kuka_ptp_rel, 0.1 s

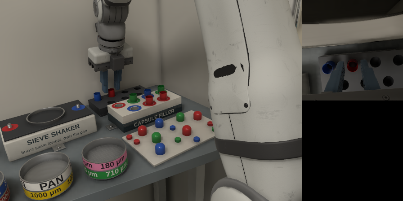R joints 6 17 106 3 42 -9, 600 -46 54, 25 1 -97, 3 -100 0, 27. Torso joints 323. Camera -38 210 305, 78 -47 -41, -54 -84 -5

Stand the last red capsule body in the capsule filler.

PTP_REL {A1 -0.07, A2 0.07, A3 0.26, A4 -0.02, A5 -0.34, A6 0.06}
GRIP(27.9)
